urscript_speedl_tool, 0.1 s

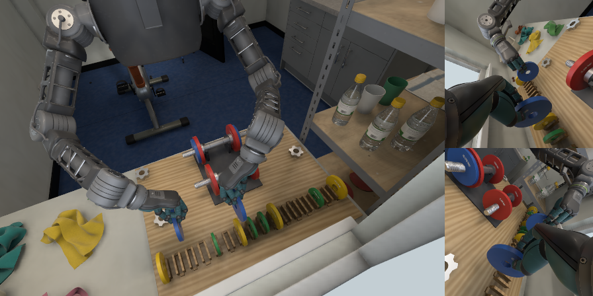R -187 624 246, 13 94 -31, 92 0 39, 7, tips 15 35 124, 24 57 125, 5 57 125, -10 42 56. L 4 570 282, 13 94 -32, 92 1 39, 7, tips 16 -37 124, 24 -58 125, 6 -58 125, -10 -42 56. Base. Camera 788, -5 77 64, 100 7 0

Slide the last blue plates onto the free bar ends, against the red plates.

speedl(in_tool([0.224, 0.118, -0.009, 0.00, 0.00, 0.00]), a=5) # right
rq_move(255) # right
set_thumb([0.000, 0.000, 0.000]) # right
set_index([0.000, 0.000, 0.000]) # right
set_middle([0.000, 0.000, 0.000]) # right
set_ring([0.000, 0.000, 0.000]) # right
speedl(in_tool([0.080, 0.226, -0.011, 0.00, 0.00, 0.00]), a=5) # left
rq_move(255) # left
set_thumb([0.000, 0.000, 0.000]) # left
set_index([0.000, 0.000, 0.000]) # left
set_middle([0.000, 0.000, 0.000]) # left
set_ring([0.000, 0.000, 0.000]) # left
set_base([0.000, 0.000, 0.00])
